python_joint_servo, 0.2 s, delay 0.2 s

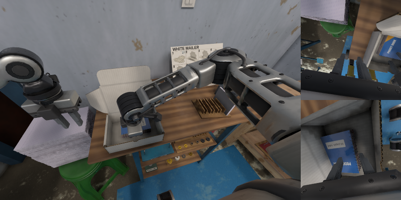R joints 92 18 -105 116 -112 79 13, 381 -20 896, 29 -1 -96, -96 2 -29, 46. L joints 98 51 -92 116 97 -92 64, 391 188 992, 0 0 -100, -2 -100 0, 33. Torso joints 409. Base. Head -15 42. Camera 121 -22 1289, 72 -19 -67, -26 -97 0
right.servo_j([1.602, 0.322, -1.837, 2.024, -1.957, 1.387, 0.224])
right.gripper.move(0.046)
left.servo_j([1.706, 0.887, -1.597, 2.020, 1.685, -1.607, 1.116])
left.gripper.move(0.033)
torso.move(0.409)
base.move(0.000, 0.000, 0.000)
head.move(-0.261, 0.733)

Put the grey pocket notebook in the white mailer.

right.servo_j([1.728, 0.442, -1.704, 2.186, -1.776, 1.501, 0.268])
right.gripper.move(0.030)
left.servo_j([1.706, 0.885, -1.597, 2.019, 1.685, -1.608, 1.117])
